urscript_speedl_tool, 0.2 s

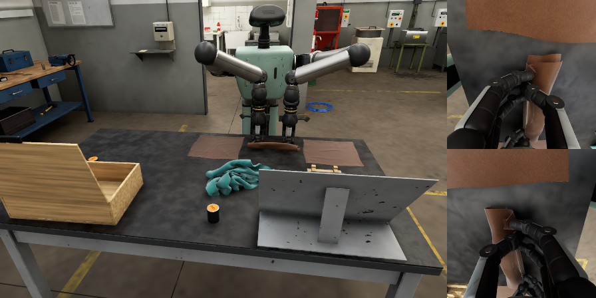R 160 635 1324, -1 100 -10, 19 10 98, 0, tips 0 -4 144, 23 -9 140, 0 11 149, -23 -5 143. L 311 639 1301, -1 100 -9, -19 -9 -98, 0, tips 0 6 144, 23 10 140, 0 -10 148, -23 4 143. Base. Camera 666, -1 46 89, 100 3 0

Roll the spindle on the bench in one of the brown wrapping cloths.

speedl(in_tool([0.001, 0.004, 0.003, -0.03, 0.00, 0.00]), a=5) # right
rq_move(255) # right
set_thumb([0.000, 0.000, 0.000]) # right
set_index([0.000, 0.000, 0.000]) # right
set_middle([0.000, 0.000, 0.000]) # right
set_ring([0.000, 0.000, 0.000]) # right
speedl(in_tool([-0.001, -0.003, 0.003, 0.02, 0.01, -0.02]), a=5) # left
rq_move(255) # left
set_thumb([0.000, 0.000, 0.000]) # left
set_index([0.000, 0.000, 0.000]) # left
set_middle([0.000, 0.000, 0.000]) # left
set_ring([0.000, 0.000, 0.000]) # left
set_base([0.000, 0.000, 0.00])
